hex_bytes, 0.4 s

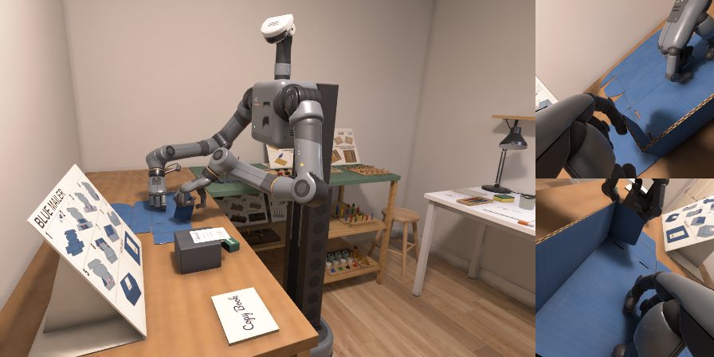R -424 452 1165, -1 100 1, 28 2 -96, 25, tips 17 18 107, 26 74 107, 6 44 74, -13 40 66. L -270 393 1029, -8 100 -4, 94 9 32, 22, tips 17 -20 107, 26 -73 109, 6 -44 75, -13 -40 67. Base. Camera 452, 1 25 97, 100 -4 0

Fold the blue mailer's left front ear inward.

800800800800800800B538008008008008008008008008008008008009AB7F4816800800800C4B800800800800800800800800800800800800800800800
